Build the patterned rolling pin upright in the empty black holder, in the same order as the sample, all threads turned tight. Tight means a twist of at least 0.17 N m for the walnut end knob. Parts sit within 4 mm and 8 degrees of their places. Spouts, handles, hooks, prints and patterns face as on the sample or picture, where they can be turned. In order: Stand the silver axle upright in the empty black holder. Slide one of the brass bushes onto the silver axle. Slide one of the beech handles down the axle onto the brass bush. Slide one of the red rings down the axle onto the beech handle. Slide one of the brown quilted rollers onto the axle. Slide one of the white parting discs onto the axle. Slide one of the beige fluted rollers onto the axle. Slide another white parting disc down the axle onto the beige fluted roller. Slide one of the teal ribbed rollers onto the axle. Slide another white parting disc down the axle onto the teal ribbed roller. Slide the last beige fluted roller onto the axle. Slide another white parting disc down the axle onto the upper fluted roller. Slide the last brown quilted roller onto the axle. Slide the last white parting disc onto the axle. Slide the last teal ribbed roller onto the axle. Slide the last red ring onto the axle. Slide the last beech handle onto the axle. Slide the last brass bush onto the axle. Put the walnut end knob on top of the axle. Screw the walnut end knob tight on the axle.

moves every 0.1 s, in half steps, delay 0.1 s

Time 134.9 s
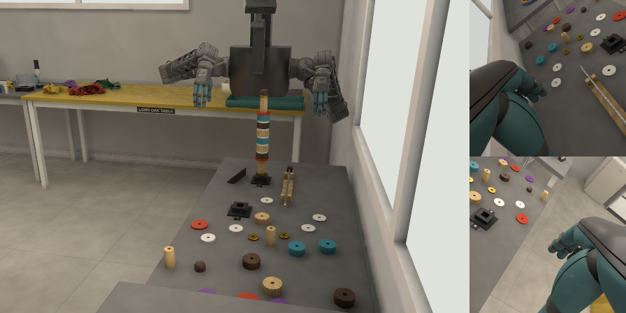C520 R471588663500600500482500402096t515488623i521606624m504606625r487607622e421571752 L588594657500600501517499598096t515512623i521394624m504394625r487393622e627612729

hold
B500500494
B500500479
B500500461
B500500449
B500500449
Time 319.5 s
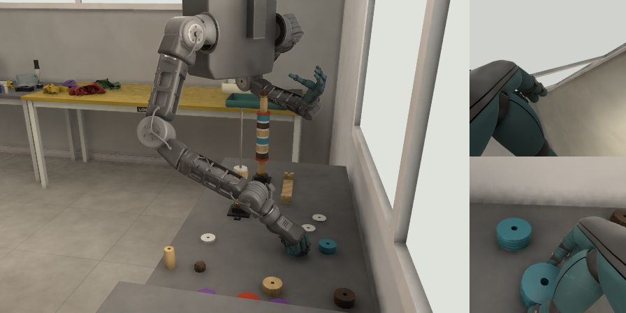C520 R551667512524592530579500439032t515513625i515576626m506543573r490540565e443587542 L565549613433437461433529568096t515512623i521394624m504394625r487393622e518570708

Rt501508499i501492499m500500497r500500498
Rt500512499i501488498r500500497
Rm500500497
Rt500513499i501487498m500500497r500500497
Rt501513498m500500497r500500497
Rm500500497
Rm500500497r500500497
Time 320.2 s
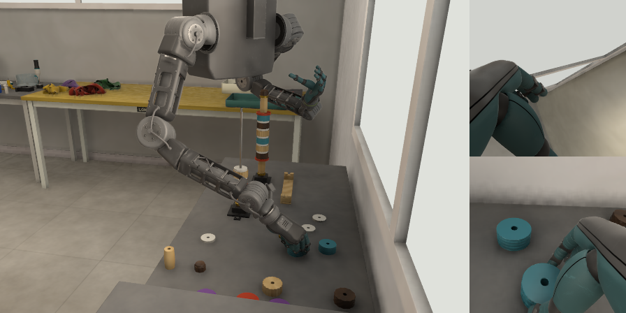C520 R551667512524592530579500439030t515514624i515575625m506544568r490540561e443587542 L565549613433437461433529568096t515512623i521394624m504394625r487393622e518570708

R499488502500498500500
R499468504500494500500m500500497r500501497
R495448509500486500500
R495434517500476500500
R494432523500468500500m500501498r500501499 L498500499
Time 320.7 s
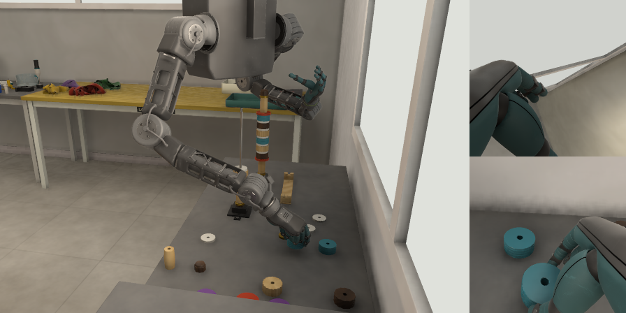C520 R550657514521592532585500447030t515514624i515575625m507544565r490541557e439583537 L565549613433437461433529568096t515512623i521394624m504394625r487393622e518570708

R493440527500464500500
R492448529500462500500
R492452531502464501500m500501499r500501499
R492452531502464501500
R492454531502464501500
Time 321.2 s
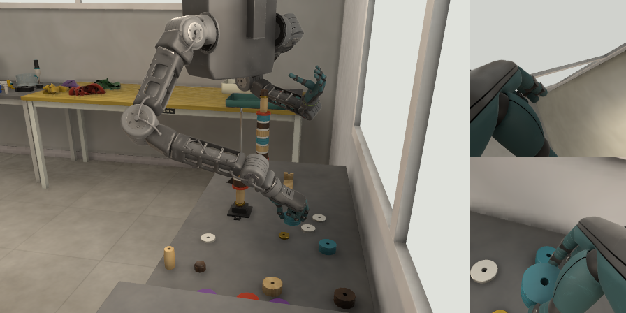C520 R548643523508592537598500478031t515514624i515575625m506545563r490543556e435575526 L565549613433437461433529568096t515512623i521394624m504394625r487393622e518570708

R491454533500464500500
R493454535500464500500
R491452535502464501500
R490450537502464501500
R488446538500464500500
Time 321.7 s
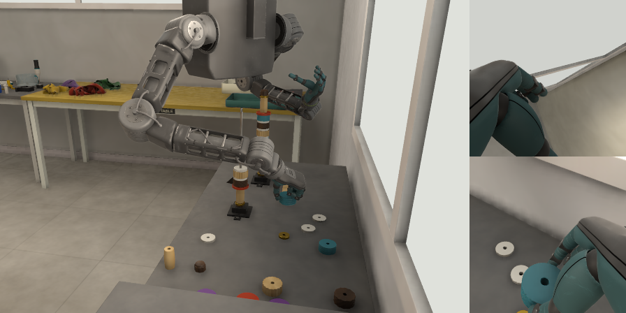C520 R545630532495592538599500512031t515514624i515575625m506545563r490543556e436570521 L565549613433437461433529568096t515512623i521394624m504394625r487393622e518570708

R487444542500466500500
R486440544502466501500
R486438546502464501500
R483438547502464501500
R483436547502464501500
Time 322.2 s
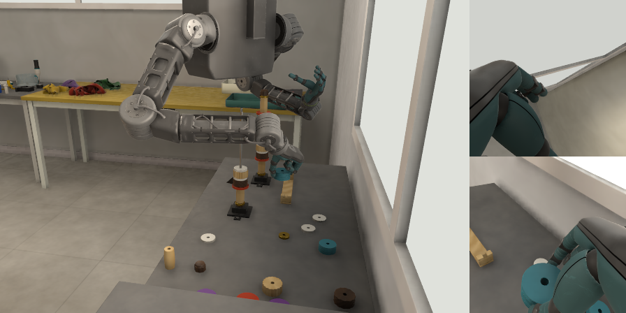C520 R540614544483592535590500543031t515514624i515575625m506545563r490543556e439567516 L565549613433437461433529568096t515512623i521394624m504394625r487393622e518570708

R483436547500464500500
R483438547500464500500
R484440545502464501500
R484442543501466502500
R485446541499466502500
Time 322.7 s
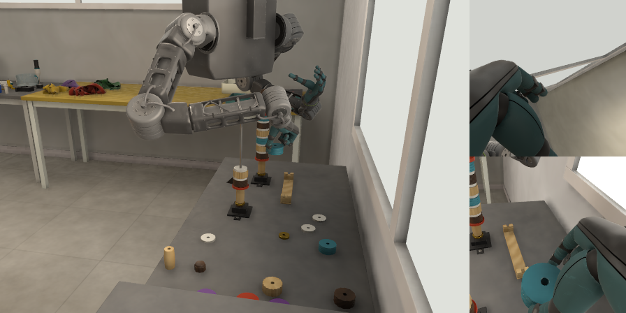C520 R535597556473592527571500570031t515514624i515575625m506545563r490543556e446566513 L565549613433437461433529568096t515512623i521394624m504394625r487393622e518570708

R485448541500464500500
R486450538500464500500
R486454538502464501500
R486456536502464501500
R486456536500464500500
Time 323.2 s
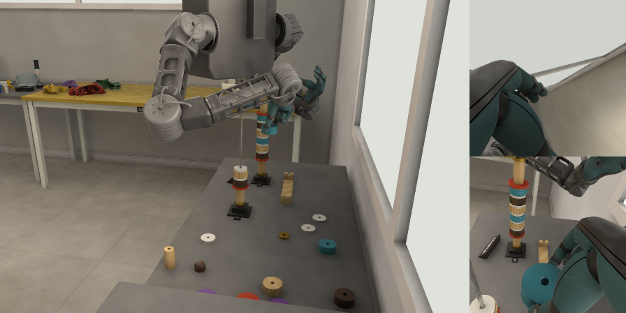C520 R531584566465592517544500590031t515514624i515575625m506545563r490543556e459566511 L565549613433437461433529568096t515512623i521394624m504394625r487393622e518570708

R485458533500466500500
R485460531499466502500
R482462530499464502500
R480462530500464500500e553480489
R475464531502464501500e546466481
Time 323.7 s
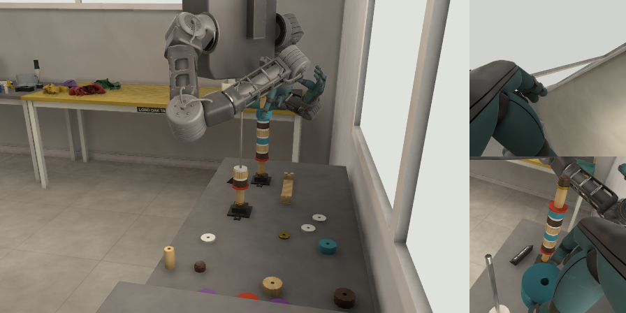C520 R526574575462592504512500599031t515514624i515575625m506545563r490543556e473565510 L565549613433437461433529568096t515512623i521394624m504394625r487393622e518570708

R470464527500466500500e543460480
R465470522500472500500e528462481
R466482512499482502500e508464477
R474492503501490502500e496472482
hold
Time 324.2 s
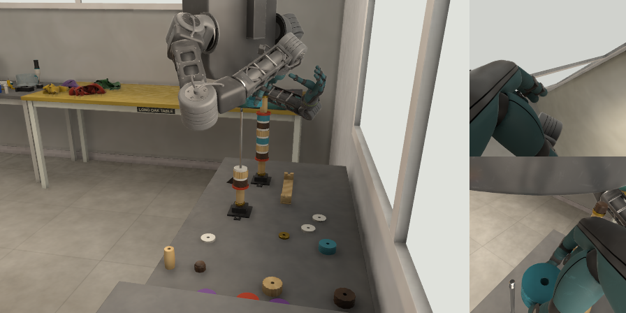C520 R518567579461592495490500599031t515514624i515575625m506545563r490543556e479555504 L565549613433437461433529568096t515512623i521394624m504394625r487393622e518570708

hold
hold
R500500500
Rt500512499i502487498
R496500501
R490500499
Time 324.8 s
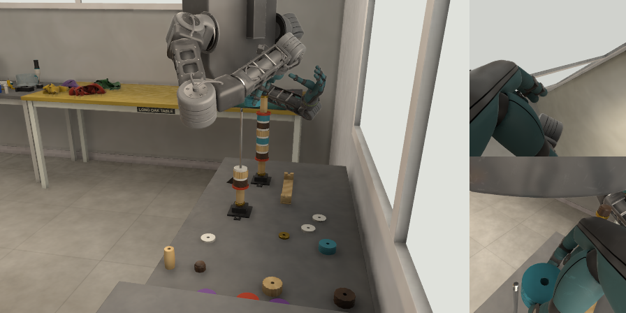C520 R518567579461592496489500599031t515514624i515575626m506545563r490543556e479555504 L565549613433437461433529568096t515512623i521394624m504394625r487393622e518570708

R488500499
R488500499
R488500499
R488500499
R490500499
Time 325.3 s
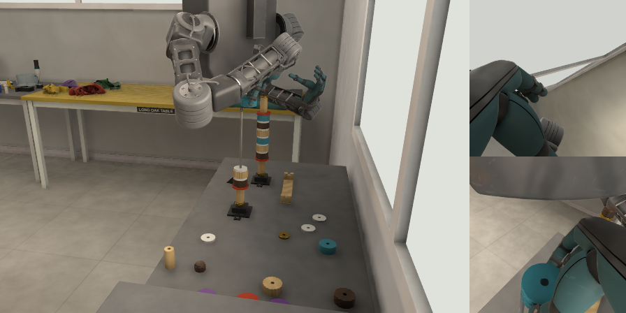C520 R515567579461592496489500599031t514514624i515575626m506545563r490543556e476555504 L565549613433437461433529568096t515512623i521394624m504394625r487393622e518570708

R490500499502500501500
R488500499
R488500499
R490500499
R490500499
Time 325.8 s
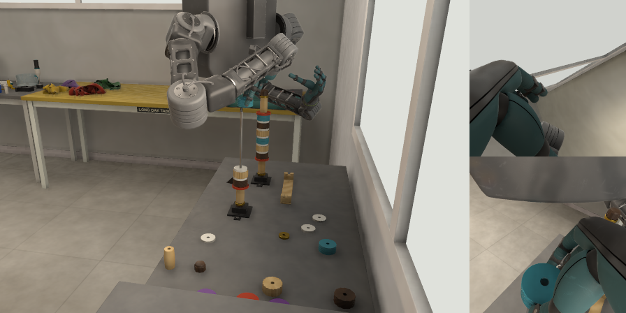C520 R511567579461592497489499599031t514514624i515575626m506545563r490543556e472555503 L565549613433437461433529568096t515512623i521394624m504394625r487393622e518570708

R488500499
R490502499t502513499
R492504500
R494504498
R496504499
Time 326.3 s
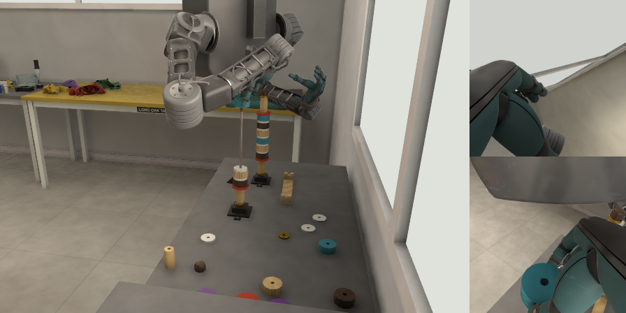C520 R509568578461592497489499599031t515514624i515575626m506545563r490543556e470555503 L565549613433437461433529568096t515512623i521394624m504394625r487393622e518570708

R500506500
R500506500502502501500
R500504500
R500504500500500500500
hold
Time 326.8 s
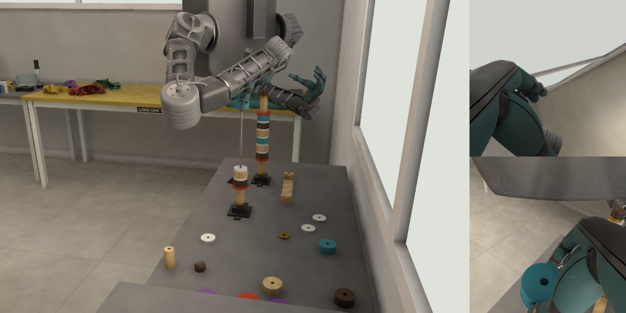C520 R509569578461592498490498600031t515514624i515575626m506545563r490543556e468555503 L565549613433437461433529568096t515512623i521394624m504394625r487393622e518570708

R500502500
R498504499
hold
R500504500
R502508501
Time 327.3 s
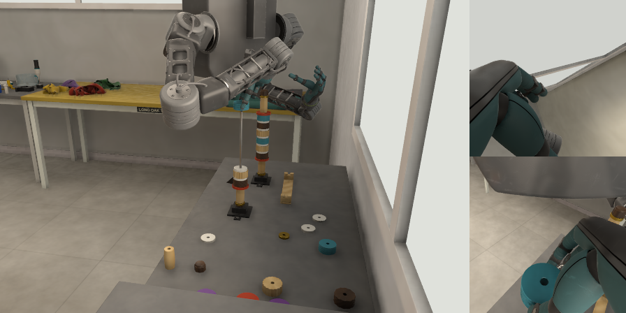C520 R509570578461592497490499599031t515514624i515575626m506545563r490543556e468556503 L565549613433437461433529568096t515512623i521394624m504394625r487393622e518570708

R500508500
R500504500
hold
hold
R500510500
R500524500
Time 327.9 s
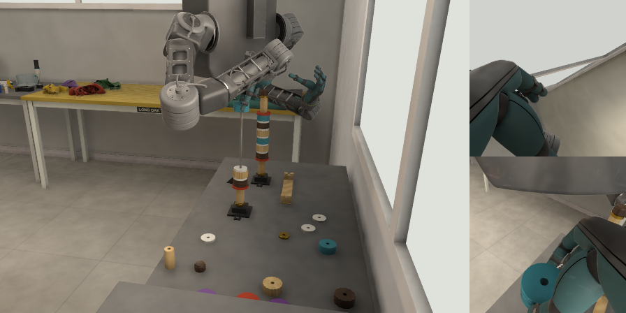C520 R509572578461592497490499599031t515514624i515575626m506545563r490543556e467556504 L565549613433437461433529568096t515512623i521394624m504394625r487393622e518570708

R500542500
R500556500
R500572500
R500586500
R500592500
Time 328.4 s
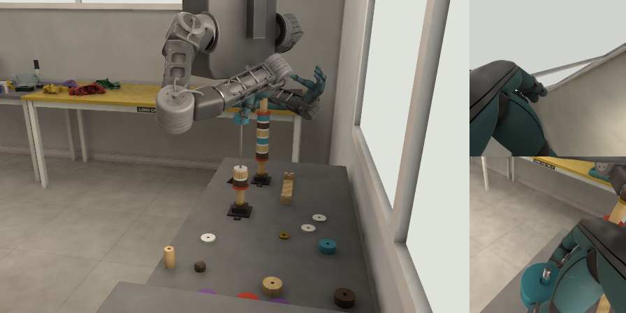C520 R509586578460592498490498599031t515514624i515575626m506545563r490543556e462561507 L565549613433437461433529568096t515512623i521394624m504394625r487393622e518570708

R500592500
R500592500
R500590500
R500578500
R500566500
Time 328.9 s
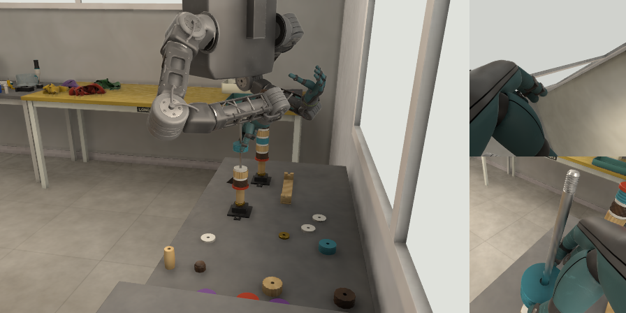C520 R509611578460592497490498599031t515514624i515575626m506545563r490543556e457567511 L565549613433437461433529568096t515512623i521394624m504394625r487393622e518570708

R500552500
R500540500500500500500
R500526500
R500514500
R500506500
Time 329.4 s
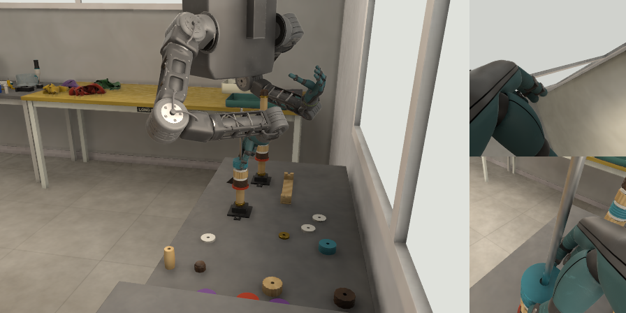C520 R509623578460592497490498599031t515514624i515575626m506545563r490543556e457569513 L565549613433437461433529568096t515512623i521394624m504394625r487393622e518570708

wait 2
Rt501510499i501491498
Rt500503500i500497500
Rt500499500i500501500
Rt500497500i500503500
Rt500495500i500505500
Rt500487500i500518500m500499505r500498504
